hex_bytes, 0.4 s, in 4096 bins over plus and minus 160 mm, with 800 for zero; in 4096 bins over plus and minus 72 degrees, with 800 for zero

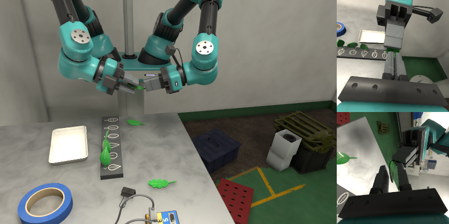R -97 339 734, 91 41 10, 40 -91 3, 22. L -48 336 744, -95 27 -12, -13 -1 99, 3. Camera 504, 3 51 86, 100 -5 0

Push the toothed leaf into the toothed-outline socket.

7FD7F886C800800800C37800800801800800800FFF
